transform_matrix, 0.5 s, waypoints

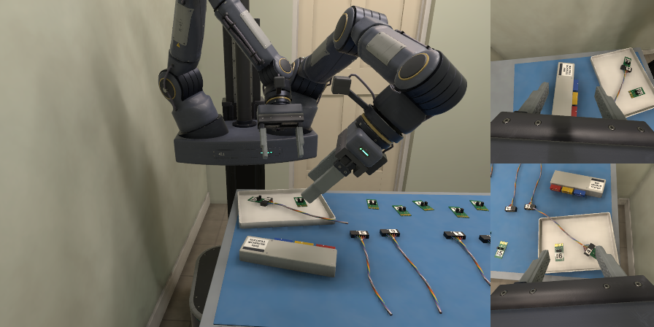R 381 81 124, 61 1 -79, 2 -100 0, 75. L 627 98 151, -22 -63 -74, -94 33 0, 75. Camera 1121 -28 374, -94 2 -35, 3 100 -3
right matrix: 0.790 0.016 0.612 0.381 0.015 -1.000 0.008 0.081 0.612 0.003 -0.791 0.124; gripper: 0.075
left matrix: -0.247 -0.943 -0.222 0.627 -0.702 0.332 -0.630 0.098 0.668 0.001 -0.745 0.151; gripper: 0.075

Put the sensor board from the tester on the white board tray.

done
